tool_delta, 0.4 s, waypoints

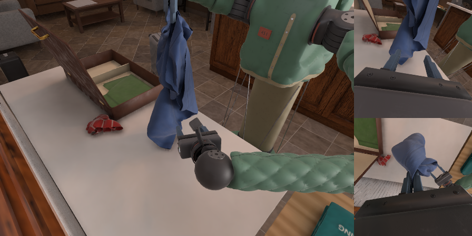R -16 199 650, 0 100 0, 93 0 -37, 4. L 46 472 474, -21 30 93, 98 0 22, 61. Base. Camera 736, 1 67 74, 100 -1 0

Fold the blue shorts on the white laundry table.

R500499500500500500496 L510479535471497513496 B500500500
